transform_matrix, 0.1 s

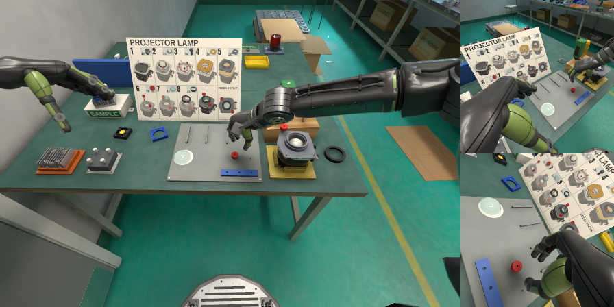R 524 -39 88, 0 -1 -100, 81 59 -1, 35, tips 15 22 125, 24 72 125, 6 72 125, -10 40 66, -21 39 59. L 440 293 288, -21 -54 -82, -93 36 1, 96, tips 15 12 123, 21 -106 124, 4 -106 125, -13 -107 122, -28 -104 102. Base. Head -1 51. Camera 99 0 554, 63 -1 -78, -2 -100 0
right matrix: -0.587 0.809 -0.004 0.524 0.809 0.587 -0.010 -0.039 -0.005 -0.009 -1.000 0.088; gripper: 0.035; thumb: 0.015 0.022 0.125; index: 0.024 0.072 0.125; middle: 0.006 0.072 0.125; ring: -0.010 0.040 0.066; little: -0.021 0.039 0.059
left matrix: -0.291 -0.932 -0.214 0.440 -0.763 0.361 -0.536 0.293 0.577 0.007 -0.817 0.288; gripper: 0.096; thumb: 0.015 0.012 0.123; index: 0.021 -0.106 0.124; middle: 0.004 -0.106 0.125; ring: -0.013 -0.107 0.122; little: -0.028 -0.104 0.102
base: 0.000 0.000 0.000
head: -0.015 0.887

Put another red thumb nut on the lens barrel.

right matrix: -0.725 0.689 -0.004 0.521 0.689 0.725 -0.003 -0.026 0.001 -0.005 -1.000 0.068; gripper: 0.036; thumb: 0.015 0.021 0.125; index: 0.024 0.073 0.125
left matrix: -0.291 -0.932 -0.214 0.440 -0.763 0.361 -0.536 0.293 0.577 0.008 -0.817 0.287
